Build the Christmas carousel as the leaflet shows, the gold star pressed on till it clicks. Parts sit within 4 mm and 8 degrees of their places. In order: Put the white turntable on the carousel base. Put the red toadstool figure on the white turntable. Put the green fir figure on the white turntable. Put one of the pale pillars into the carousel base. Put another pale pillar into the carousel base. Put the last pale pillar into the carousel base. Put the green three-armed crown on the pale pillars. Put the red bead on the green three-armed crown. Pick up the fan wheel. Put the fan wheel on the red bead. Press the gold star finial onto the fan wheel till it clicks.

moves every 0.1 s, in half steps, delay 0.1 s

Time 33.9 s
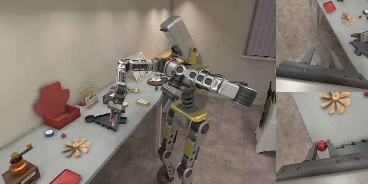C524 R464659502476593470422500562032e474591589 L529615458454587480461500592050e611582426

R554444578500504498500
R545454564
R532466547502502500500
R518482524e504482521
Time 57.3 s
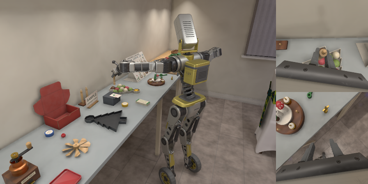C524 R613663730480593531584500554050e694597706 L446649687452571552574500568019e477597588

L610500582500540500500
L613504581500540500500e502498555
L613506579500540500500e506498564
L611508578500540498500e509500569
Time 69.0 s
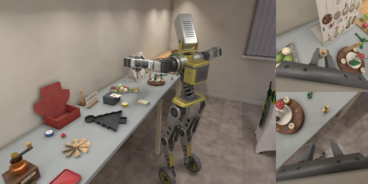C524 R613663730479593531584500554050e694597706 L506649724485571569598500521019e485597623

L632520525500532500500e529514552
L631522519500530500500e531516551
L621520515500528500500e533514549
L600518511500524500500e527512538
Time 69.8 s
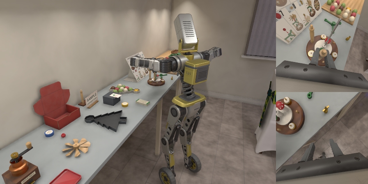C524 R613663730479593531584500554050e694597706 L547655730509571570599499488019e495602638

hold
L520504490
L538508481
L536514484
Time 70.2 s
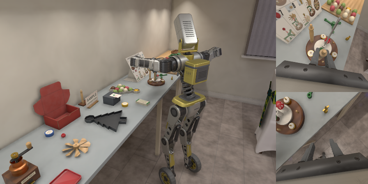C524 R613663730480593531584500554050e694597706 L550656728509571570599499488019e496603639

L518516493
L505518497
L500516498
L500514500
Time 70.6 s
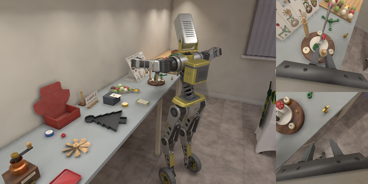C524 R613663730479593531584500554050e694597706 L553659727509570570599499488019e497606640

L500516500
L500518500
L500516500
L500510500
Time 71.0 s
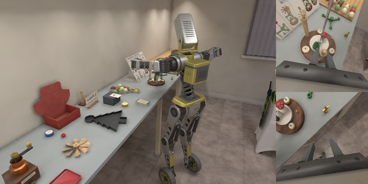C524 R613663730479593531584500554050e694597706 L553663727509570570599499488019e497608640

hold
hold
hold
L500500500500500500517
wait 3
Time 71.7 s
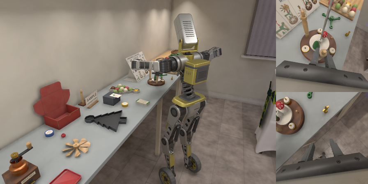C524 R613663730479593531584500554050e694597706 L553663727509571570599499488019e497608639

hold
hold
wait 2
L497484485e489484492
L494468466e479472482
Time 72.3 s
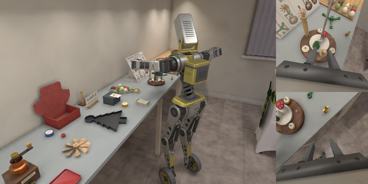C524 R613663730479593531584500554050e694597706 L553663727509571570599499488036e497607639

L489452449
L480448437500496500500
L446460433500486500500
L412480430500476500503e452486420
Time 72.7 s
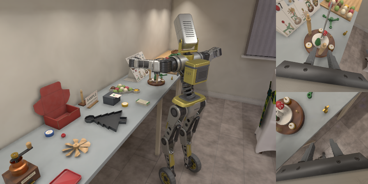C524 R613663730479593531584500554050e694597706 L549653715507570571600499490036e489602629

L393494431500470500500e453490407
L389500430500468500500e460494403
L389500430498468500500
L389500430498468500500
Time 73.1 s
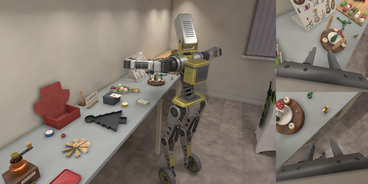C524 R613663730479593531584500554050e694597706 L526652700492570571599499512039e480600609

L389500432500468502500
L389500430500470502500e491490398
L389500430500470500500
L389500430500468500503
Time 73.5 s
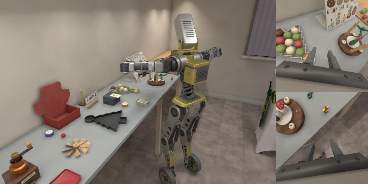C524 R613663730479593531584500554050e694597706 L502651685476570567594499535039e477599586

L389500430498468500500
L390500428498468500500
L390500428500468500500
L390500428500468502500
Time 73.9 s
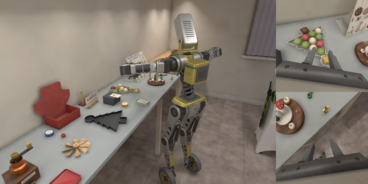C524 R613663730479593531584500554050e694597706 L479652670461571559583499556042e480599568

L392498428500468502500
L392500428500468500500
L390500428500468500500
L390500428500470500503
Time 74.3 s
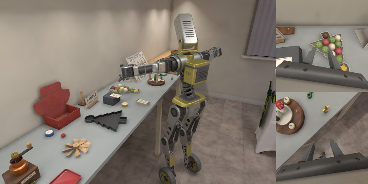C524 R613663730479593531584500554050e694597706 L455651655448571548568499574042e485598557

L392498426500470500500
L392498426498468500500
L394500427498468500500
L394500427500468502500
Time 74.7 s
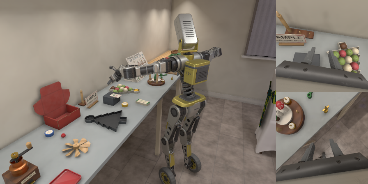C524 R613663730479593531584500554050e694597706 L431651640439571535549499587045e487598553

L392498426500468502500
L394498427500468500500
L397498429500470500500
L405500433500472502500
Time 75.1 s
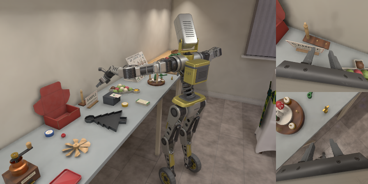C524 R613663730479593531584500554050e694597706 L408651624433571520527499596045e485598556

L423498446500476502500
L444498463500484500500
L469500480500492500500
hold
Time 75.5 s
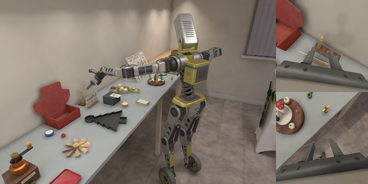C524 R613663730479593531584500554050e694597706 L393651614430571509513499599045e483599561

hold
hold
hold
L481518502
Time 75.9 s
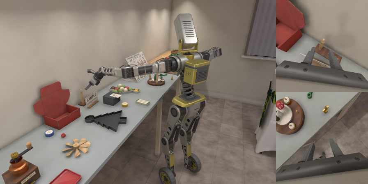C524 R613663730479593531584500554050e694597706 L392651614430571509512499599045e483599561

L462536507
L451548511
L451548509
L458540506
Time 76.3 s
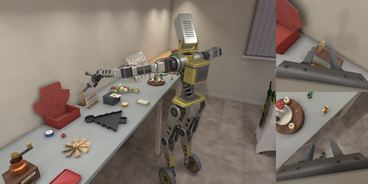C524 R613663730479593531584500554050e694597706 L384659615430571509512499599045e480603572

L464534505
L469530504
L471528503
L484518501
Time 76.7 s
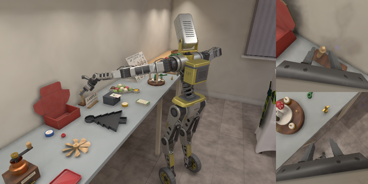C524 R613663730479593531584500554050e694597706 L377666616430571509512499599045e478609584

L494506501
hold
hold
L500500500500500500469
